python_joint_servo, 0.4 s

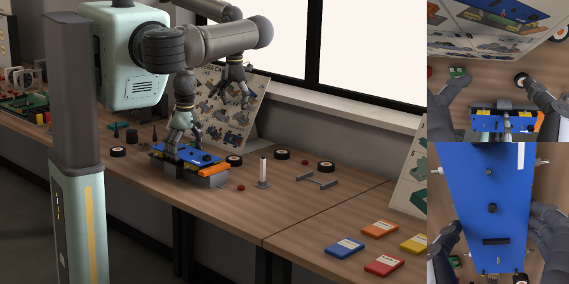R joints 93 -10 -113 113 -66 -6 17, 282 87 857, -1 1 -100, -97 -26 0, 97, tips 0 -63 144, 23 52 146, 0 52 146, -23 52 146. L joints 108 36 -117 102 -71 11 -101, 536 203 961, 1 0 -100, 26 -97 0, 75, tips 0 47 144, 23 -103 129, 0 -46 146, -23 -103 129. Torso joints 757. Base. Camera -624 -1819 1623, 44 83 -33, 88 -47 0
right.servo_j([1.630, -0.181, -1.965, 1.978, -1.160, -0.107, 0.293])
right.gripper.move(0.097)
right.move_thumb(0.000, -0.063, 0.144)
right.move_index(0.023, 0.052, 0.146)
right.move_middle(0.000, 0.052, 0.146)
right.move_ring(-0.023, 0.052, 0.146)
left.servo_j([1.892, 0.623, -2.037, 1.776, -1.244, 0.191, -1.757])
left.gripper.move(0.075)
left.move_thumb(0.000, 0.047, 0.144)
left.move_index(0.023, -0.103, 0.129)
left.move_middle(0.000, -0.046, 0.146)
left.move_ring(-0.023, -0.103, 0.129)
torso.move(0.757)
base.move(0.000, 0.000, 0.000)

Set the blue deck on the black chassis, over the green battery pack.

right.servo_j([1.631, -0.181, -1.962, 1.977, -1.162, -0.102, 0.297])
right.gripper.move(0.101)
right.move_thumb(0.000, -0.065, 0.144)
right.move_index(0.023, 0.055, 0.146)
right.move_middle(0.000, 0.054, 0.146)
right.move_ring(-0.023, 0.054, 0.146)
left.gripper.move(0.076)
left.move_thumb(0.000, 0.048, 0.144)
